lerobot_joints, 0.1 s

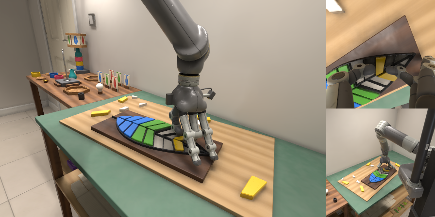R joints -50 70 -43 99 55 48 43, 577 142 41, 0 -4 -100, 9 -99 4, 25, tips 0 -26 158, 30 115 165, 0 23 160, -30 123 158. Torso joints 890. Base. Camera 356 -275 339, 31 87 -39, 95 -31 6
{"j1.pos": -49.5, "j2.pos": 70.4, "j3.pos": -42.5, "j4.pos": 98.8, "j5.pos": 55.0, "j6.pos": 47.8, "j7.pos": 42.6, "grip.pos": 17, "thumb_x.pos": 0.0, "thumb_y.pos": -25.7, "thumb_z.pos": 158.1, "index_x.pos": 30.3, "index_y.pos": 115.3, "index_z.pos": 165.0, "middle_x.pos": 0.0, "middle_y.pos": 23.0, "middle_z.pos": 160.2, "ring_x.pos": -30.3, "ring_y.pos": 123.4, "ring_z.pos": 158.2, "t1.pos": 890.2, "forward.pos": 0.0, "left.pos": 0.0, "turn_left.pos": 0.0}

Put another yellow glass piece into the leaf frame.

{"j1.pos": -49.8, "j2.pos": 69.7, "j3.pos": -42.9, "j4.pos": 99.2, "j5.pos": 54.4, "j6.pos": 48.1, "j7.pos": 42.7, "grip.pos": 16, "thumb_x.pos": 0.0, "thumb_y.pos": -24.7, "thumb_z.pos": 158.1, "index_x.pos": 30.3, "index_y.pos": 124.9, "index_z.pos": 156.8, "middle_x.pos": 0.0, "middle_y.pos": 23.1, "middle_z.pos": 160.1, "ring_x.pos": -30.3, "ring_y.pos": 124.6, "ring_z.pos": 157.0, "t1.pos": 890.2, "forward.pos": 0.0, "left.pos": 0.0, "turn_left.pos": 0.0}
